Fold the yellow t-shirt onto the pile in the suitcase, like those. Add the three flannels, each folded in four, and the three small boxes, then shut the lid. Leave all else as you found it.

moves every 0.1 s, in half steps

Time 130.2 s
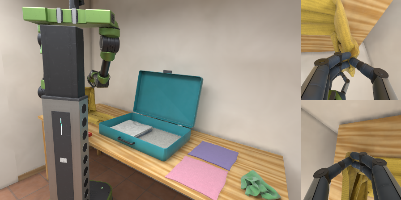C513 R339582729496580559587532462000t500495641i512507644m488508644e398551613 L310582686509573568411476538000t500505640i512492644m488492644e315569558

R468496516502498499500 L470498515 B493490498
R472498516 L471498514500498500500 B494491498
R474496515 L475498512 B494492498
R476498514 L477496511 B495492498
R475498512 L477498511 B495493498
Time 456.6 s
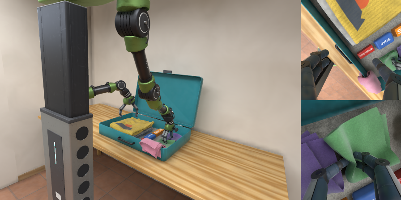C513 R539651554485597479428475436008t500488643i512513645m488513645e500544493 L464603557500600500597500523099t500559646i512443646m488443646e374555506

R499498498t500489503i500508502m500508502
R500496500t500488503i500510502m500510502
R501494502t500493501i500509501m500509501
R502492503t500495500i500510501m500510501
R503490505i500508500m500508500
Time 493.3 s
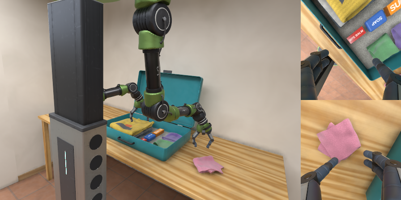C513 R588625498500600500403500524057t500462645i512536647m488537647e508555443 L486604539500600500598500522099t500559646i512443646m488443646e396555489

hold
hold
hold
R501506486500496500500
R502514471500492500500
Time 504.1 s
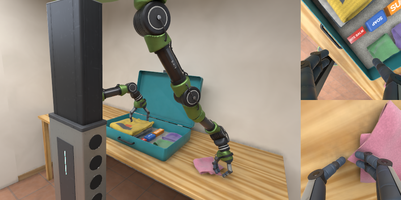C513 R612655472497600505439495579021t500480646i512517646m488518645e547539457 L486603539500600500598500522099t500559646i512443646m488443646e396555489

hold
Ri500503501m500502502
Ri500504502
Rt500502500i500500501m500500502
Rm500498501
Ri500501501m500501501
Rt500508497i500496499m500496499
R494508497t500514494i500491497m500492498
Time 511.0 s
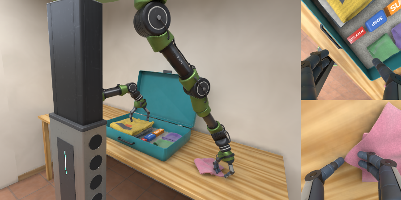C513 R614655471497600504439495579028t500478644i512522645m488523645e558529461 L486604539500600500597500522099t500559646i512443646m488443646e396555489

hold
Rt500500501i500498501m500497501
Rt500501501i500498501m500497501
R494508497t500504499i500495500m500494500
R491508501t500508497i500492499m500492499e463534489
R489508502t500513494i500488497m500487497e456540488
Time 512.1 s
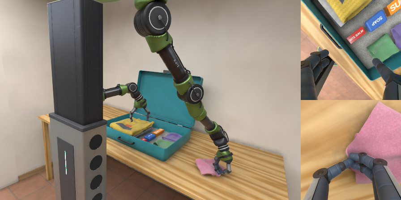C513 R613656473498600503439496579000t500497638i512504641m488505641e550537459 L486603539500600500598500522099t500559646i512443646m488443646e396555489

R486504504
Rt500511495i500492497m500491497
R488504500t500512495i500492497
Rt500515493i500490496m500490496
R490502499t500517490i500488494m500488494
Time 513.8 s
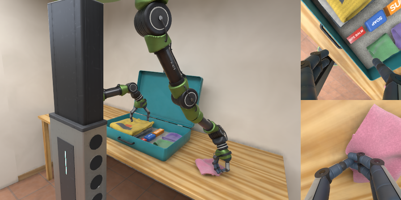C513 R611654474498600503439496579000t500498639i512502643m488502643e543542457 L486603539500600500597500522099t500559646i512443646m488443646e396555489

R496474498i500485492m500485492
R497468499
R496466498
R497462499t500516490
R497464499t500492507i500503504m500503504
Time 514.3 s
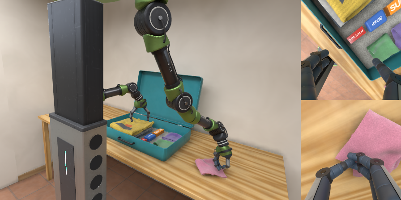C513 R611648474498600503439496579000t500500639i512501643m488502643e536546453 L486603539500600500598500522099t500559646i512443646m488443646e395555489

R497472499
Rt500495505
Rt500502500i500497499m500497499
Rt500509495i500491496m500491496
Rt500503499i500496499m500496499
Rt500500501i500499500m500499500
hold
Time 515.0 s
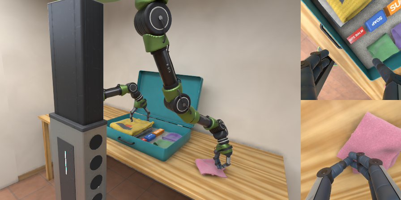C513 R611646474498600503439496579000t500496645i512503646m488504646e534547452 L486603539500600500598500522099t500559646i512443646m488443646e396555489

R501502497500498500500t500498500i500501499m500501499
R505504493503496501500t500497500i500503500m500503500
R508508490504492502500t500488500i500512500m500512500
R511510487504490502500t500494501i500505501m500505501
R513512486505490504500t500489501i500511501m500511501
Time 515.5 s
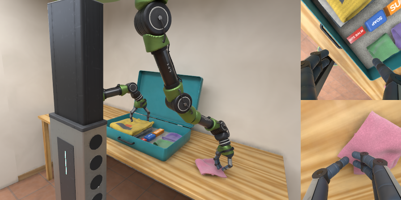C513 R613647472496600505436494577007t500487645i512511647m488511647e535547452 L486603539500600500598500522099t500559646i512443646m488443646e396555489

R513512486505490504500t500496500i500505500m500505500
R514512487505490504500t500489500i500512500m500512500
R511512487504490502500t500497500i500503500m500503500
R511512487504490502500t500491500i500509500m500509500
R510510489504492502500t500496500i500504500m500504500
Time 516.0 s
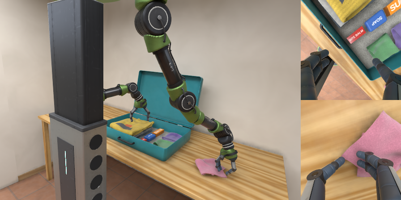C513 R615650470493600507431490572029t500476645i512522647m488522647e540545451 L486603539500600500598500522099t500559646i512443646m488443646e395555489

R508508490504492502500t500493500i500507500m500507500
R507508492
R503512494
R502516496500498500500
R499518498
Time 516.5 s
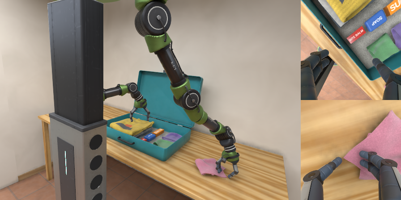C513 R617653469492599508429488570039t500471646i512527647m488528647e545542452 L486603539500600500598500522099t500559646i512443646m488443646e395555489

R500514500
R497514499
R496510500
R493508500e542466517
R490510499e537468516
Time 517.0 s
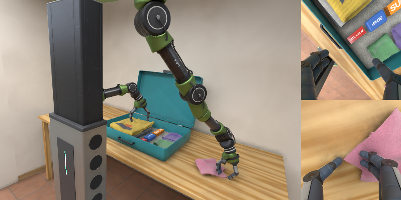C513 R617655469493599508429489570039t500472645i512528647m488528647e553536455 L486603539500600500598500522099t500559646i512443646m488443646e396555489

Re528476512
Rt500498501i500500499
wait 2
Rm500499499
Rt500497502
Rt500500502i500498501m500497500
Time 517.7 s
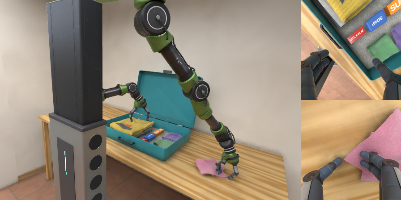C513 R617655469493599507429490570039t500472645i512528646m488528646e557532457 L486603539500600500598500522099t500559646i512443646m488443646e396555489

R488508500504500502500t500503500i500498500m500497500
R488510503505500504500t500510498i500492499m500491499e498504497
R486510504t500519493i500485496m500485496e492508493
R486508504505498504500t500528488i500478493m500478493e483516491
Rt500524489i500479493m500478493e487512494
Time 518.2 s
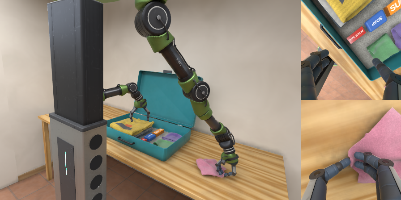C513 R616656470491599509429487569000t500495637i512512642m488511642e556533457 L486604539500600500597500522099t500559646i512443646m488443646e396555489

R492502498502500503500t500513495i500485496m500485496
R493500500502500503500t500505500i500492499m500492499e495506496
R491500501505500504500t500502502i500495500m500495500
R488500503506500506500t500501502i500496500m500496500e501498497
R488500503506500506500t500502501i500496500e509492499
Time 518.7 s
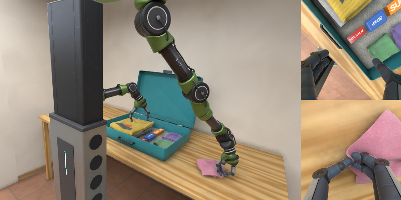C513 R616656470488599512429484569000t500494640i512509643m488508643e556534456 L486603539500600500598500522099t500559646i512443646m488443646e396555489

Re510490501
R489502502502500503500t500506498i500494498m500494498
R488502500502500503500t500515492i500486494m500487494
R488500500505500504500t500518490i500483493m500484493
R488500500505500504500t500519489i500483492m500483492
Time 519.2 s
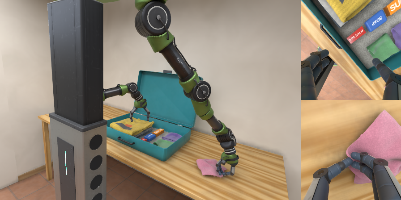C513 R615656471486598514430480568000t500495640i512508643m488507643e557532456 L486603539500600500598500522099t500559646i512443646m488443646e396555489

R490500499505500504500i500483492
R489498502506500506500t500519489i500483492
R490498503507500508500m500484492
R490498503
hold
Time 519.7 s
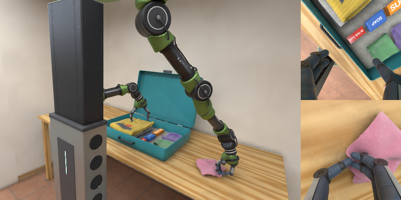C513 R614656472482597518431475567000t500495640i512508644m488506643e558531455 L486603539500600500598500522099t500559646i512443646m488443646e395555489

Ri500482492
hold
hold
R497496499t500520488e516486507
R497494499e528472512
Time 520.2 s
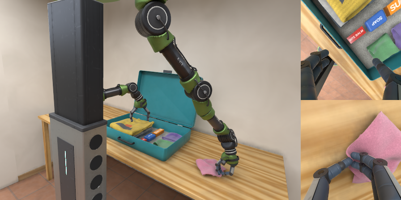C513 R614656472482597518431474567000t500495641i512508644m488506643e558532455 L486603539500600500598500522099t500559646i512443646m488443646e395555489

R497492499e531468514
R496490500m500483491e525474511
Ri500482491e514484508
hold
hold
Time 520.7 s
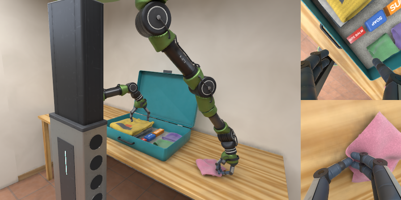C513 R614655472482597518431474567000t500495641i512508644m488506643e563527457 L486603539500600500598500522099t500559646i512443646m488443646e395555489

R497496499
hold
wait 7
R500496500497500499500
R503496501e491512501
R506494503496500498500e483518498
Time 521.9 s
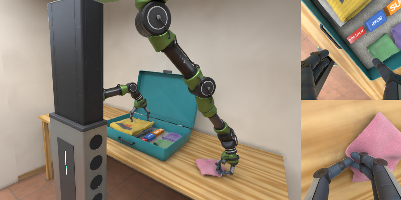C513 R614655472482597517431475568000t500495641i512508644m488506643e562528456 L486603539500600500598500522099t500559646i512443646m488443646e395555489

R510492506e477524497
R513488506495498496500e465532495
R514482508495498496500e456540491
R514476508494496494500e447544489
R510468508494496494500e441548486
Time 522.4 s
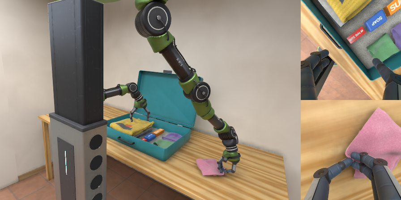C513 R617653473484598514429479568000t500495641i512508644m488506643e555534455 L486603539500600500598500522099t500559646i512443646m488443646e395555489

R503462510
R494454510497496495500
R487448510497496495500
R480444509498496497500
R475440508499496498500
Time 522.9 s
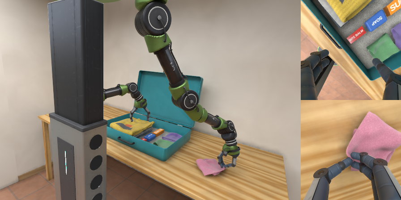C513 R617644475487599511427483566000t500495641i512508644m488506643e541544452 L486603539500600500598500522099t500559646i512443646m488443646e395555489

R469438506500494500500m500483492
R466438506
R465442504500494500500
R467448503m500483491
R470458501502496499500
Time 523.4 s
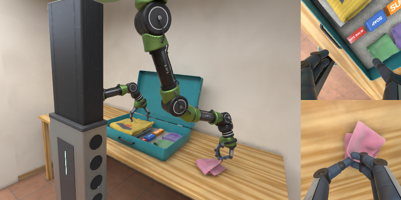C513 R611633476487599510425483564000t500495641i512508644m488505644e529550448 L486603539500600500598500522099t500559646i512443646m488443646e396555489

R477468500
R484480500501498502500
R490488499
hold
hold
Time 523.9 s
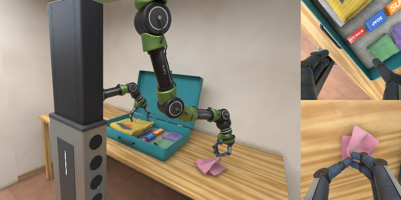C513 R608629476486598511424483562000t500495641i512508644m488505644e526551447 L486603539500600500598500522099t500559646i512443646m488443646e396555489

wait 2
R497498499 L496498500
R496498500 B500499500
R495498503 L494498501
R495498503 L494500501 B500498500
R493498504 L492500502 B500497500
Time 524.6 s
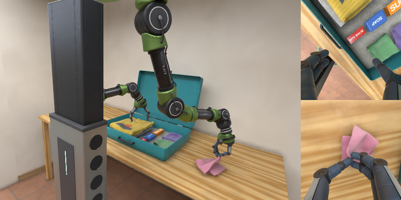C513 R608629477486598511424483563000t500495641i512508644m488505644e526551446 L486603539500600500598500522099t500559646i512443646m488443646e396555489

R490498503 L490500503 B500496500
R490498503 L490498503 B500496500
R489498504 L489498504 B500496500
R488498507 L488498507 B500495500
R486498508 L486500508 B500494500
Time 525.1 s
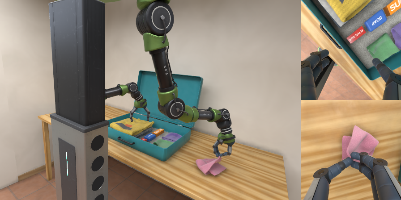C513 R608629476486598511424483563000t500495641i512508644m488505644e527552445 L486603539500600500598500522099t500559646i512443646m488443646e397555487

R486500508 L484500509 B500494500
R484500509 L484500509 B500493500
R483498510 L483500510 B500493500
R481498511 L483498510 B500492500
R481498511 L481498511 B500492500
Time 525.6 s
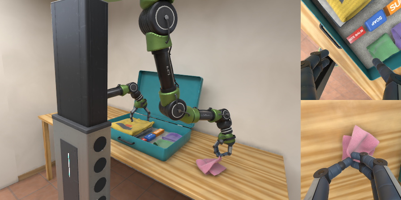C513 R609629476486598511424483563000t500495641i512508644m488505644e528552443 L486603539500600500598500522099t500559646i512443646m488443646e400555484

R479498512 L479498512 B500491500
R478498513 L478500513 B500491500
R476498514 L476500514 B499490500
R476498514 L476500514 B499490500
R474498515 L473498513 B500489500
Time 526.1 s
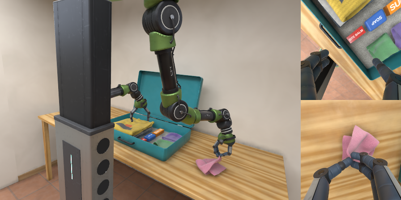C513 R609629476486598511424483563000t500495641i512508644m488505644e529553440 L486603539500600500598500522099t500559646i512443646m488443646e403555479

R474498515t500520488 L473498513 B500489500
R472500516 L472500516 B500488500
R473500518 L473500518 B500488500
R471498517 L472500519 B500487500
R471498517 L470498520 B500487500
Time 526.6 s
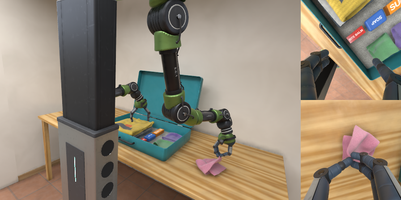C513 R609629476486598511424483563000t500495641i512508644m488505644e531554436 L487604539500600500597500522099t500559646i512443646m488443646e408555473

R469498518 L469498518 B500486500
R467498519 L467498519 B500486500
R466498522 L467500519 B499486500
R466500522 L466500522 B500486500
R466498522 L465500523 B500485500
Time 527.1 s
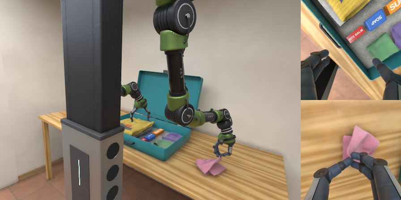C513 R609629476486598511424483563000t500495641i512508644m488505644e534554431 L487603538500600500598499522099t500559646i512443646m488443646e415554467

R465498523 L465500523 B500485500
R465498523 L465500523 B499484500
R464500521 L464498521 B500484500
R464500521 L462498522 B500484500
R462500522 L462498522 B500484500
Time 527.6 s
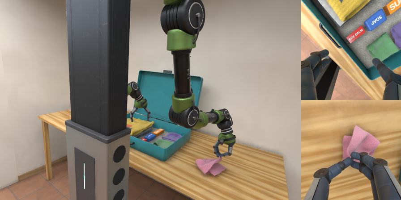C513 R609629476486598511424483563000t500495641i512508644m488505644e538555426 L487603538500600500598500522099t500559646i512443646m488443646e424554461

R461498525 L461500525 B500483500
R461498525 L461500525 B500483501
R461498525 L461500525 B500483501
R461498525 L461498525 B499483500
R460498526 L460498526 B499482499
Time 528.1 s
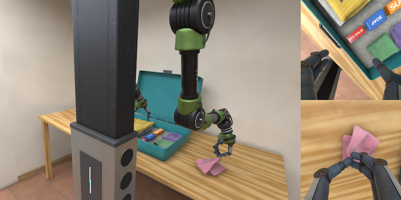C513 R609629476486599511424483562000t500495641i512508644m488505644e543555421 L487604538500600500597500522099t500559646i512443646m488443646e434555456

R459498524 L460498526 B500482500
R460500526 L460498526 B500482500
R461500528 L460500526 B500482500
R459500529 L460500526 B500482500
R460498526 L460500526 B500482500
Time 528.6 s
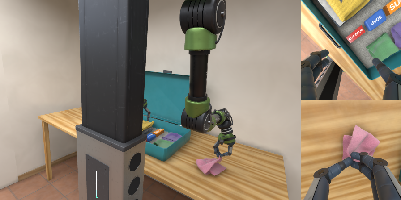C513 R609629476486599511424483563000t500495641i512508644m488505644e549555415 L487604538500600500597499522099t500559646i512443646m488443646e445555452

R460498526 L460498526 B499482500
R457498525 L458498527 B499482500
R457498525 L457498525 B500482500
R458498527 L458498527 B500482500
R461500528 L458500527 B500481500
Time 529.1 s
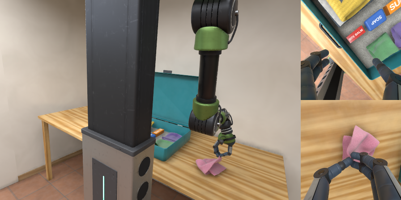C513 R609629476487599511424483563000t500495641i512508644m488505644e556555410 L487603538501600500597499522099t500559646i512443646m488443646e455556450

R461500528 L458500527 B500481500
R460498526 L459500524 B500482500
R460498526 L460498526 B500482501
R457498525 L460498526 B500482501
R458498527 L458498527 B499482500
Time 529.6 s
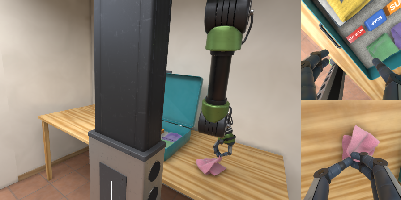C513 R609629476487599511424483562000t500495641i512508644m488505644e563555406 L487604538501600500597499522099t500559646i512443646m488443646e465556448

R460500526 L460498526 B499482499
R459498524 L460498526 B500482500
R460500523 L460498523 B500482500
R461500525 L461498525 B500483500
R461500525 L461500525 B500483500
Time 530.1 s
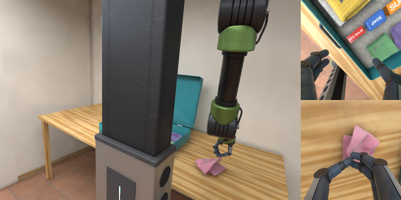C513 R609629476487599511424483562000t500495641i512508644m488505644e570555403 L487603539500600500597500522099t500559646i512443646m488443646e473556448

R461498525 L460500523 B500483500
R461498525 L461498525 B499483500
R463498524 L463498524 B500484500
R462498522 L464498521 B500484500
R464498521 L465498523 B500484500
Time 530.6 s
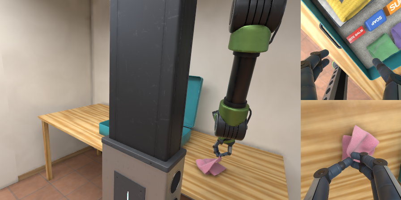C513 R609629476486599511424483562000t500495641i512508644m488505644e577554401 L486604539501600500597499522099t500559646i512443646m488443646e479556449

R465500523 L465500523 B499484500
R466498522 L465498523 B500484500
R466498522 L465498520 B500485500
R467498519 L467498519 B500485501
R467500519 L468498521 B500486500
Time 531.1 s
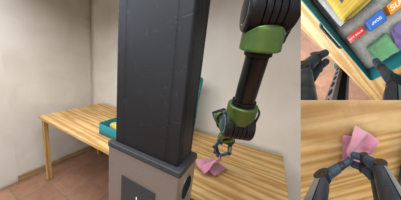C513 R609629476487599511424483562000t500495641i512508644m488505644e583554399 L486604539500600500597500522099t500559646i512443646m488443646e485556450

R467498519 L467498519 B500486500
R469498518 L469498518 B500487500
R470498520 L469498518 B499487500
R471500517 L471498517 B500487500
R472500516 L472498516 B500487500
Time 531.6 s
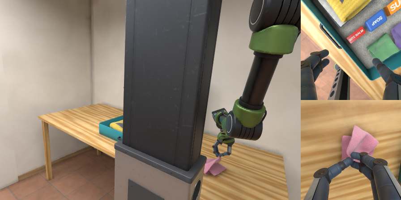C513 R608629477486599511424483562000t500495641i512508644m488505644e588553398 L486604539500600500597499522099t500559646i512443646m488443646e489555451

R474500515 L474498515 B500488500
R475498517 L475498517 B499489500
R475498517 L474498515 B500489500
R476498514 L476498514 B500489500
R478500513 L478498513 B500490500
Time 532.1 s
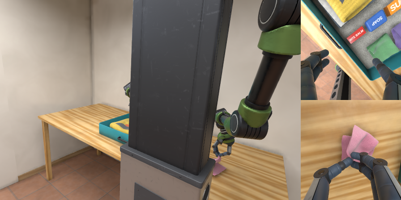C513 R608629477487599511424483562000t500495641i512508644m488505644e592552398 L486604539500600500597500522099t500559646i512443646m488443646e492554452

R479498512 L479498512 B500491500
R479498512 L481496511 B500491500
R481498511 L481498511 B500491500
R482498508 L483498510 B500492500
R483498507 L484496509 B500493500
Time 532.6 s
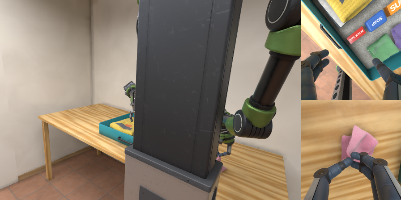C513 R608629477486599511424483562000t500495641i512508644m488505644e595551398 L486604539500600500597500522099t500559646i512443646m488443646e494553453

R484498509 L483498507 B500493500
R486498508 L485498506 B500493500
R488498507 L487498505 B500494500
R489500504 L490498506 B500495500
R489500504 L490498506 B500495500
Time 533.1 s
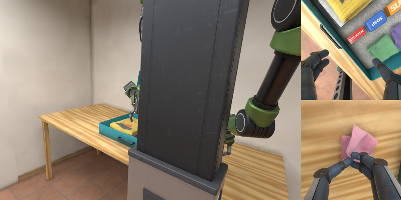C513 R608629477486598511424483562000t500495641i512508644m488505644e597551398 L486604539500600500597500522099t500559646i512443646m488443646e495553453

R489500504 L490498506 B500496500
R493498504 L492498502 B500497500
R495498503 L494498501 B500497500
R494498501 L494498501
B500498500
